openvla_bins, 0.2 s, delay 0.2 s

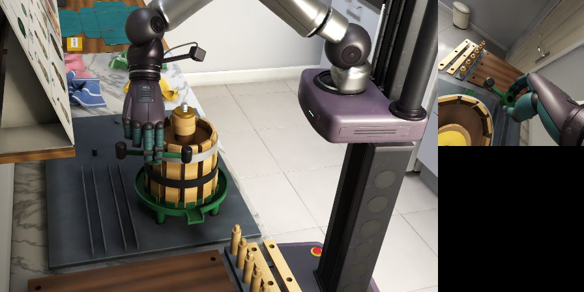R -129 10 1018, -8 83 55, 12 56 -82, 24, tips 16 25 124, 23 66 125, 6 63 125, -9 40 63, -20 38 54. Base. Camera 791, 7 -84 -54

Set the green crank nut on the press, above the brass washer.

142 93 138 132 85 101 24 128 128 128 128 128 128 128 128 128 128 128 128 128 128 128 128 128 128
